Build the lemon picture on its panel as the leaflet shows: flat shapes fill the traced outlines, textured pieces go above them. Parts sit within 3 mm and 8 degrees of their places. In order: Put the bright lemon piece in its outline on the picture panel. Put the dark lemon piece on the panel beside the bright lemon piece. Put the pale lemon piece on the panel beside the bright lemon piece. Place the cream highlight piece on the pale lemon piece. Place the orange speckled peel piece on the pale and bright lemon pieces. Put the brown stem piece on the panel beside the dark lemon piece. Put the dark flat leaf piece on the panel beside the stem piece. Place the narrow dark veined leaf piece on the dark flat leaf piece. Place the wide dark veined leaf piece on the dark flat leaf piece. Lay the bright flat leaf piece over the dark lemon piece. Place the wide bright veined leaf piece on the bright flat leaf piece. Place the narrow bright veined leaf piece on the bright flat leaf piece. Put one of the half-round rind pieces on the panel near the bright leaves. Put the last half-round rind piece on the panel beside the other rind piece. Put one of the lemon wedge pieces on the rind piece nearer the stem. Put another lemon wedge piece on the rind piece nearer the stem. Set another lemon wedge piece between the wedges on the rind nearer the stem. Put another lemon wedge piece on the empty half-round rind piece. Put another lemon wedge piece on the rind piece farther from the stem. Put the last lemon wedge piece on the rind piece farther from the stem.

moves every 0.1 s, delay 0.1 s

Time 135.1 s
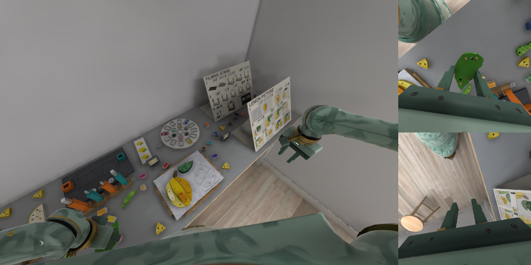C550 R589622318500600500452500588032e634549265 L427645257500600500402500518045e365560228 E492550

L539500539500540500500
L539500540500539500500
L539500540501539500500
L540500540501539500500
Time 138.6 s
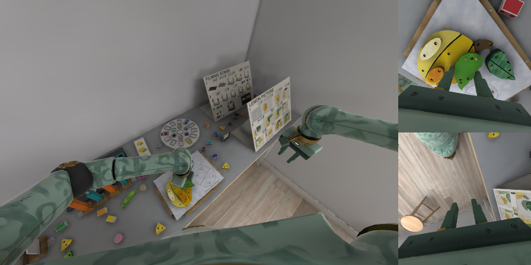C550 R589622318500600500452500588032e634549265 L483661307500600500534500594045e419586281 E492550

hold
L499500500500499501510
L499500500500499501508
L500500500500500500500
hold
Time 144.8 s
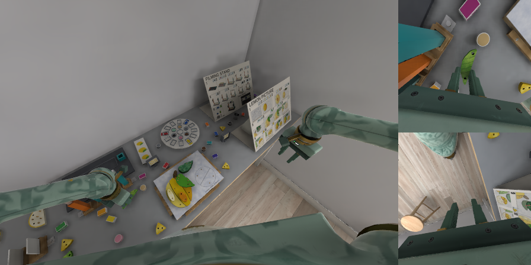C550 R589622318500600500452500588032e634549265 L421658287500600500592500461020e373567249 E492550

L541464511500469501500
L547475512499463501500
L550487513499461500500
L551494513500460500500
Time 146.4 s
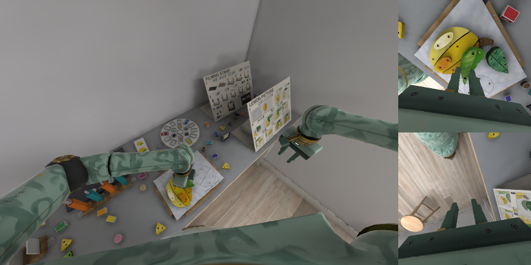C550 R589622318500600500452500588032e634549265 L484653304500600500525500597020e418583283 E492550

L500502500
hold
L499500499
hold
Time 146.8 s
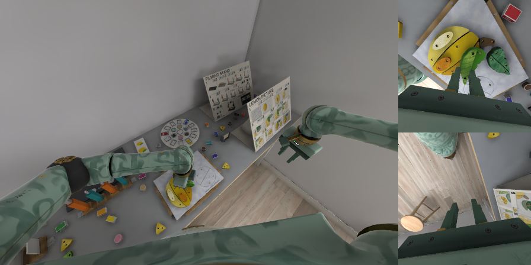C550 R589622318500600500452500588032e634549265 L485653304500600500525500597020e418583283 E492550

hold
hold
L500502499500501500500
L500504499500502500500
L500504498
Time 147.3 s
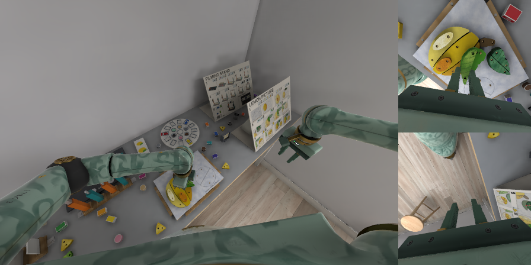C550 R589622318500600500452500588032e634549265 L484654304500600500526500597020e418584283 E492550

L500503499500501500500
L500503499
L500503500
L501503500
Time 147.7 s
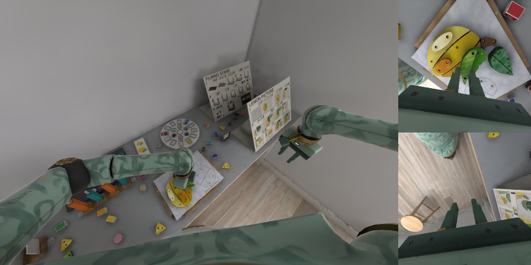C550 R589622318500600500452500588032e634549265 L484656303500600500527500596020e418584282 E492550

L501503500
hold
L500502499
hold
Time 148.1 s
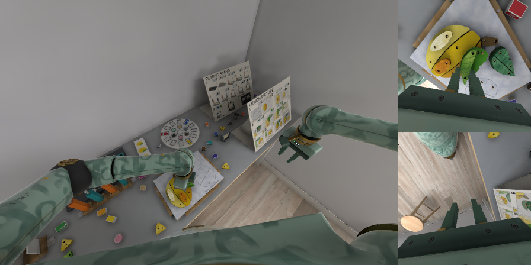C550 R589622318500600500452500588032e634549265 L485657303500600500527500596020e419585282 E492550

hold
L500499500
hold
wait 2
L500500500500500500510
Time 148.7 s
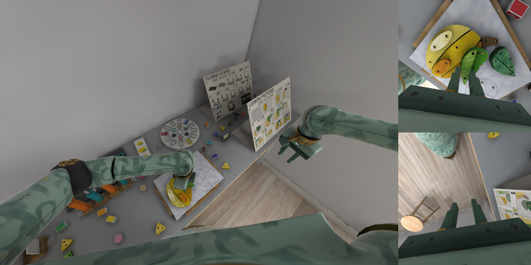C550 R589622318500600500452500588032e634549265 L485657303500600500527500596020e419585282 E492550

L500500500500500500509
hold
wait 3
L500496500
L499490500
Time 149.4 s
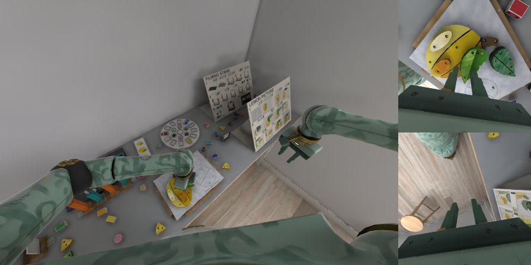C550 R589622318500600500452500588032e634549265 L485657303500600500527500596029e419585282 E492550

L496486497500502500500
L489484492500505500500
L478483484500511500500
L463482476500518500500
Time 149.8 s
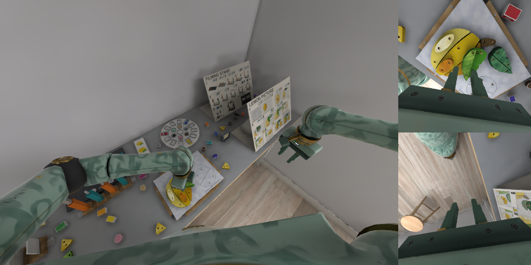C550 R589622318500600500452500588032e634549265 L482651301500600500532500595029e412581282 E492550

L454486469499522500500
L450493466499524500500
L449497465499525500500
L449499464499525500500
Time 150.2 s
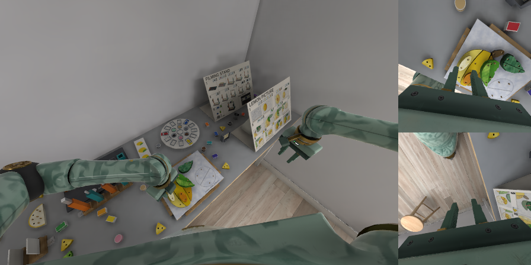C550 R589622318500600500452500588032e634549265 L463646288500600500561499579029e391576271 E492550

L450500464499525500500
L450501465500525500500
L449500465500525500500
L449500464500525500500
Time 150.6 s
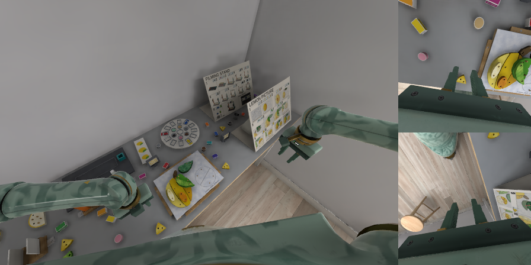C550 R589622318500600500452500588032e634549265 L441646273501600500586499552029e373568251 E492550

L449500465500525501500
L450500466500525501500
L450500465499525500500
L450500465499525500500
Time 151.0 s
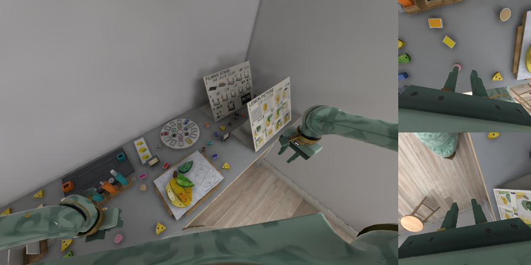C550 R589622318500600500452500588032e634549265 L420646259500600500598500517029e364553227 E492550

L450500465500525500500
L450500465500525500500
L452500467500524500500
L457500471500522500500e507472468
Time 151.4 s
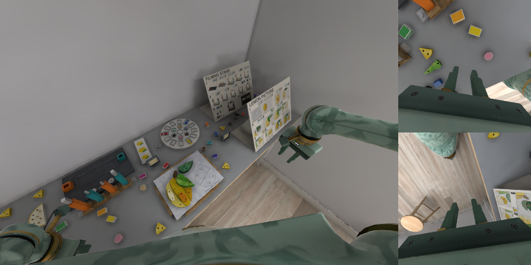C550 R589622318500600500452500588032e634549265 L401646246500600500599500486029e363541211 E492550

L466500477500518500500
L476500484500512500500
L486500491500507500500
hold
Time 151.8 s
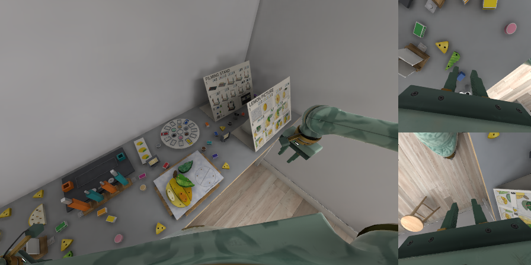C550 R589622318500600500452500588032e634549265 L385646235500600500591500460029e366531201 E492550

hold
hold
hold
B499500499
B494503491
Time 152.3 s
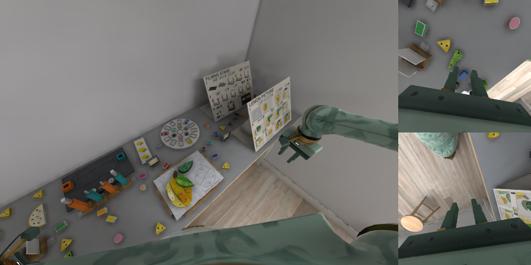C550 R589622318500600500452500588032e634549264 L385646235500600500591500458029e366531201 E492550

L500499499 B484508476
B474514461
B467519451
B464521446
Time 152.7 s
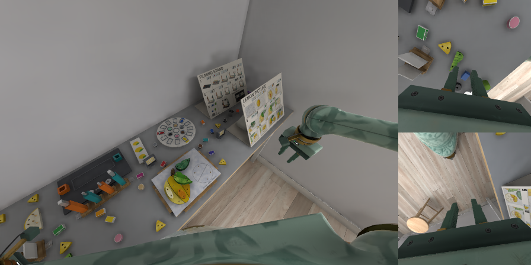C550 R589622318500600500452500588032e634549259 L385646234500600500591500458029e365530201 E492550

B466519449
B472516458
B481511471
hold
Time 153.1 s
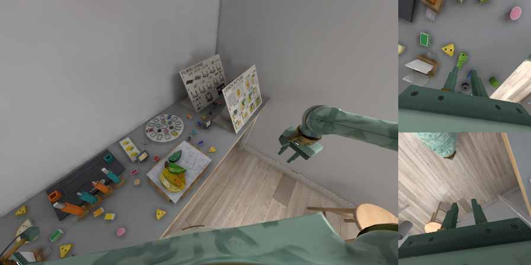C550 R589622318500600500452500588032e634549265 L385646235500600500591500458029e366530201 E492550

hold
hold
hold
hold
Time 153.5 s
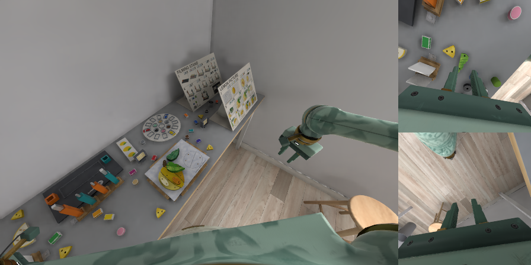C550 R589622318500600500452500588032e634549264 L385646234500600500591500458029e366530200 E492550

L500506500500500500510
L500512502
L501517503
L501519502500501499500
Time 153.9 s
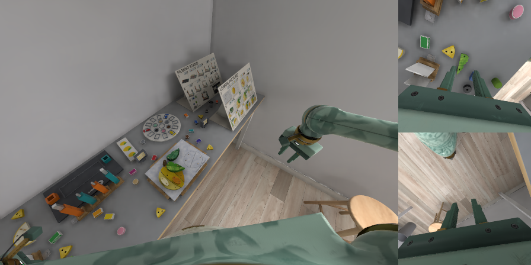C550 R589622318500600500452500588032e634549265 L385649235500600500591500458039e365534204 E492550

L500521501
L500521501
L500519502
L500518501
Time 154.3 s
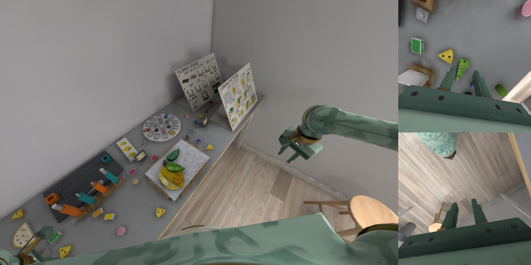C550 R589622318500600500452500588032e634549265 L385658236501600500591499458039e364541210 E492550

L501516500
L501513500
L500509500
L500506500
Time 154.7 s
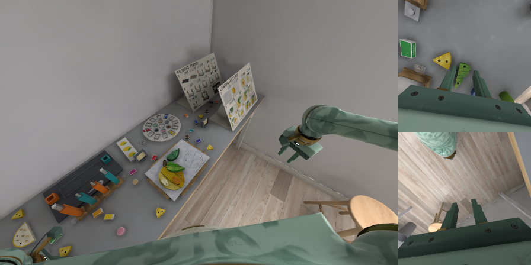C550 R589622318500600500452500588032e634549265 L385664236501600500591499458039e363545213 E492550

L500503500
hold
hold
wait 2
L500500500500500501473
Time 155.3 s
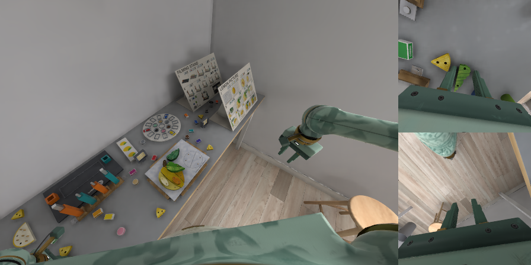C550 R589622318500600500452500588032e634549265 L385666236501600500591499458039e363546214 E492550

hold
hold
hold
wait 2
L500496500
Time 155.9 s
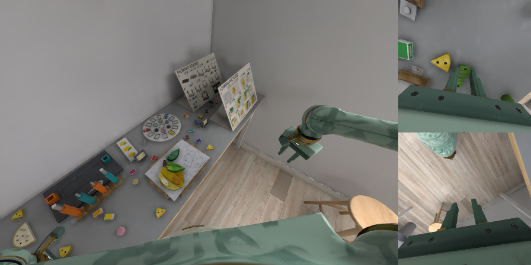C550 R589622318500600500452500588032e634549265 L385666236500600500591500458025e363546215 E492550

L500491500
L501485502500499499500
L504480504500497499500
L510472511500493500500
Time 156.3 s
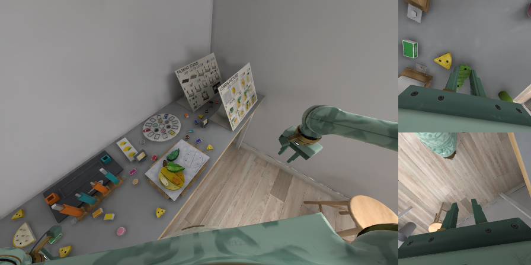C550 R589622318500600500452500588032e634549265 L385661237500600500591500459025e363544212 E492550

L517464521500488500500
L525465531500482500500
L532474538500478500500
L536485543500475500500
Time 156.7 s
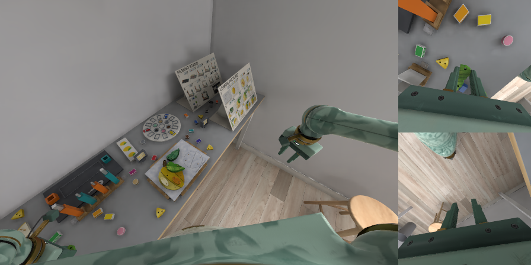C550 R589622318500600500452500588032e634549265 L394648247500600500598500478025e364538209 E492550

L537493545500473500500
L538497545500473501500
L539498545500474501500e505529553
L538499545500474500500
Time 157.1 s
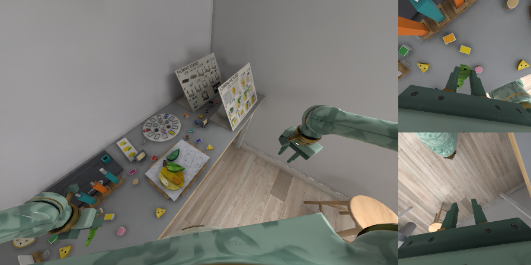C550 R589622318500600500452500588032e634549265 L410645265500600500599500517025e363550223 E492550

L537499546500473500500
L538499545500473500500
L538499544500473500500
L538500544501473500500
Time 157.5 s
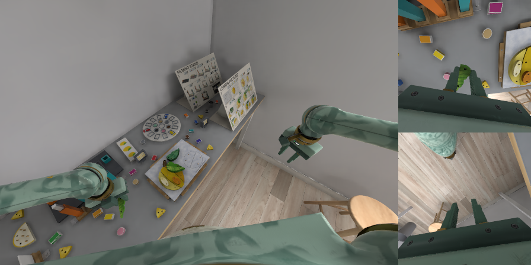C550 R589622318500600500452500588032e634549265 L428645287500600500582500558025e372562252 E492550

L538500545501473500500
L538499545501473500500
L538499545500473500500
L538501544500474500500
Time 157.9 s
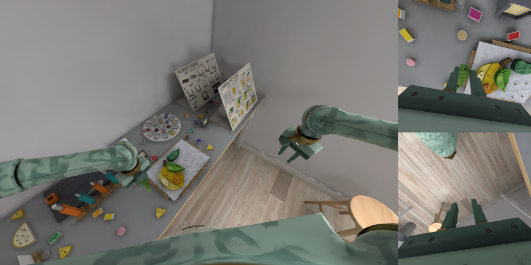C550 R589622318500600500452500588032e634549265 L444645306500600500553500585025e386567271 E492550

L538502544501474500500
L535505541501475500500
L531510536501478500500
L523513528501483500500
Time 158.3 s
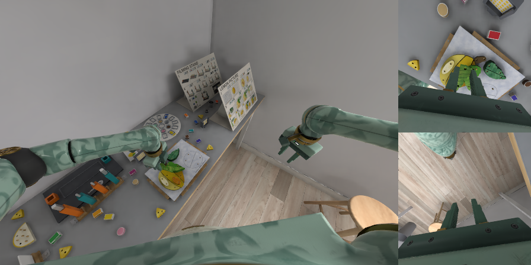C550 R589622318500600500452500588032e634549265 L457646322500600499523501597025e399570282 E492550

L514512518502489500500
L507510509502494500500
L502509503
L500507500
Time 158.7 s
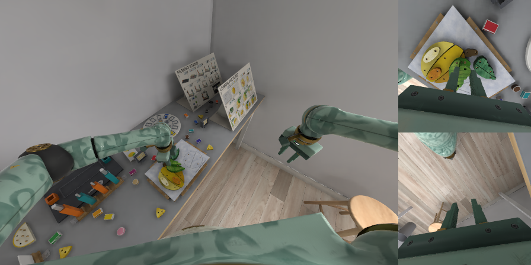C550 R589622318500600500452500588032e634549265 L463651329500600500508500600025e410573286 E492550

L499504500
hold
hold
L499500499
hold
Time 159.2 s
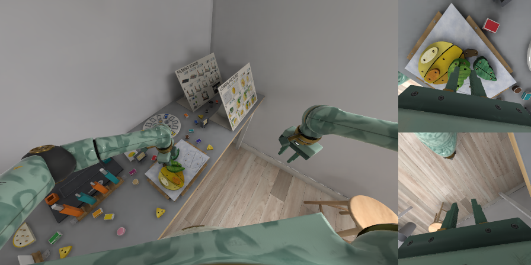C550 R589622318500600500452500588032e634549265 L463653330500600501508499600025e411574286 E492550

hold
hold
L498502499499499500500
L496504498499498500500
L497504498
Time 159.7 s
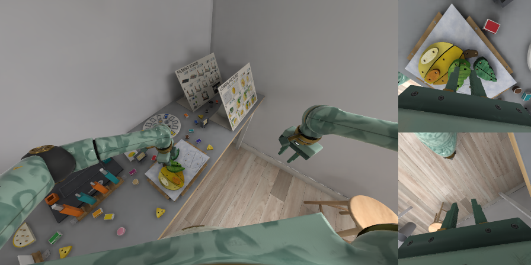C550 R589622318500600500452500588032e634549265 L462654329500600500507500600025e411575286 E492550

L498503499
L499503500
L501503500
L502502500
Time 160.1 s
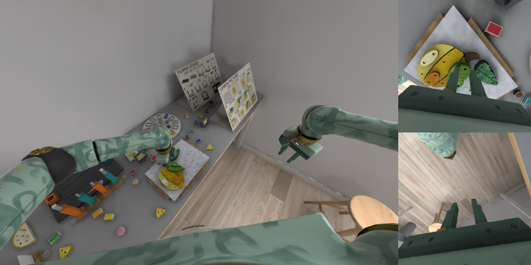C550 R589622318500600500452500588032e634549265 L462655329500600500506500600025e411575285 E492550

L501502499
hold
hold
L501500500
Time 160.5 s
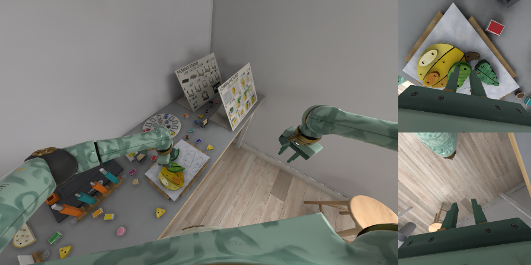C550 R589622318500600500452500588032e634549265 L462656329500600500507500600025e411576285 E492550

hold
hold
hold
L499497500
L499495500
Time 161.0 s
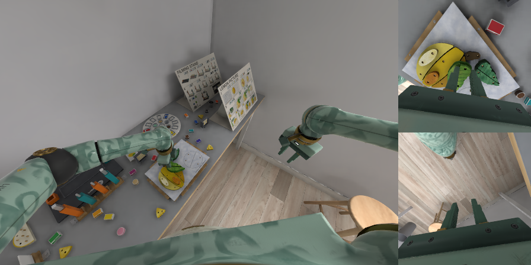C550 R589622318500600500452500588032e634549265 L462656329500600500507500600025e411576285 E492550

hold
L500498500
L500500500500499500500
L501502500
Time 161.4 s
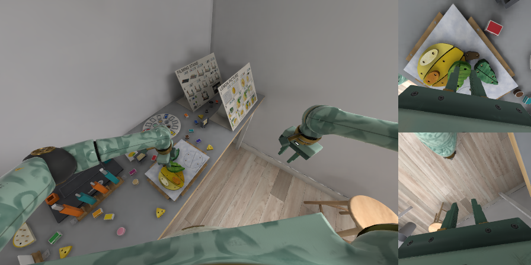C550 R589622318500600500452500588032e634549265 L462655329500600500506500600025e411575285 E492550

L502503500
hold
L501501499
hold
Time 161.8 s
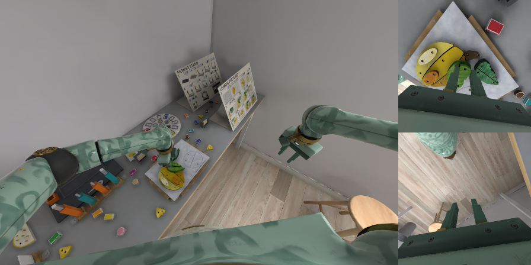C550 R589622318500600500452500588032e634549265 L463656329500600500506500600025e412576285 E492550

hold
L500500500
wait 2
L500497500
L500495500
L497496500
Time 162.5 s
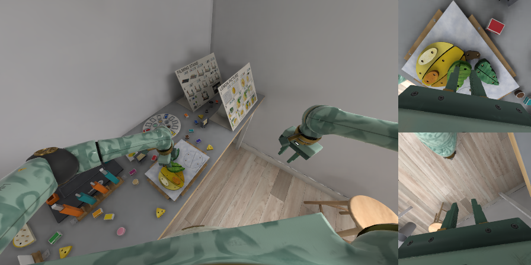C550 R589622318500600500452500588032e634549265 L463656329500600500506500600025e412576285 E492550

L495498500
L497500500
L500502499
L501503499
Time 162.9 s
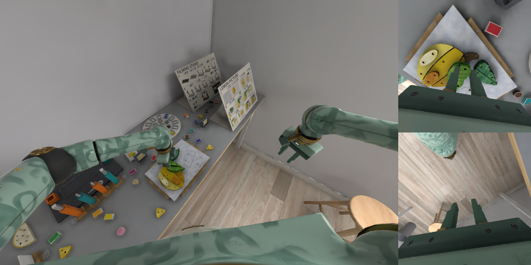C550 R589622318500600500452500588032e634549265 L462655329500600500506500600025e411576285 E492550

L501502499
L501501500
hold
hold
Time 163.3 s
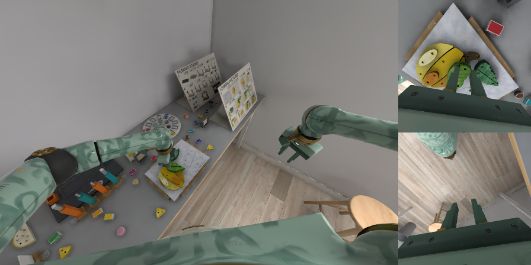C550 R589622318500600500452500588032e634549265 L462656329500600500506500600025e411576285 E492550

hold
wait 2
L500499499
hold
hold
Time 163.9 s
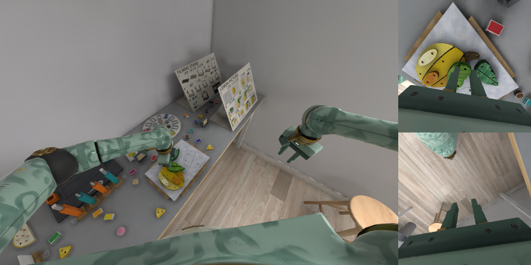C550 R589622318500600500452500588032e634549265 L462656329500600500506500600025e411576285 E492550

hold
L500499500500500500510
L500499500500500500508
hold
hold
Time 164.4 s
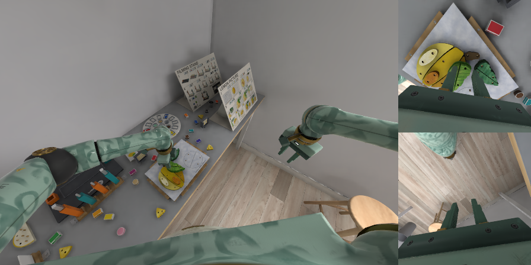C550 R589622318500600500452500588032e634549265 L462656329500600500506500600033e411576285 E492550

hold
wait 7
L500494500e498494503
L500487499
L496481495500497500500
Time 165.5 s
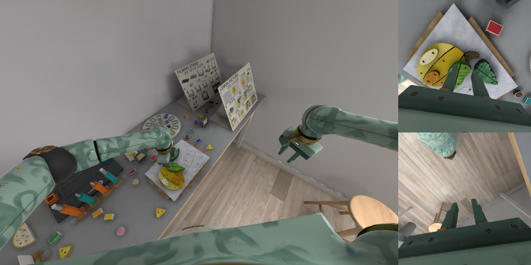C550 R589622318500600500452500588032e634549265 L462654329500600500506500600033e411575286 E492550

L490479489500493500500
L481475478500485500500
L472473467499477500500
L464480459499472500500
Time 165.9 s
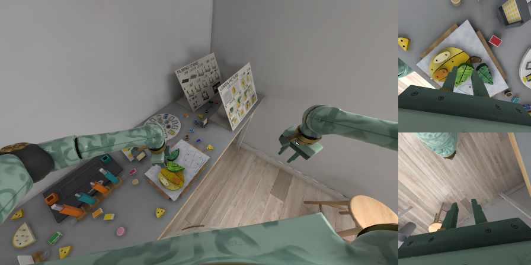C550 R589622318500600500452500588032e634549264 L455643320500600500485500599033e398567282 E492550

L461490456499469500500
L460496455499468500500
L459499455499468500500
L458500455499469500500
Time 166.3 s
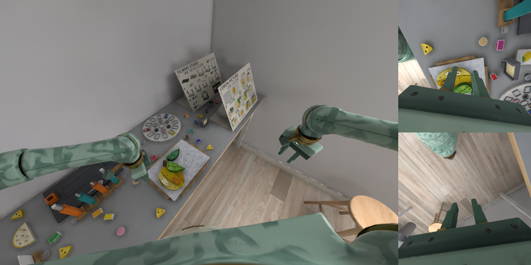C550 R589622318500600500452500588032e634549264 L438640302500600501443500582033e380563266 E492550

L457500456499469500500
L456500457499469500500
L456501458499468500500
L455501459499468500500
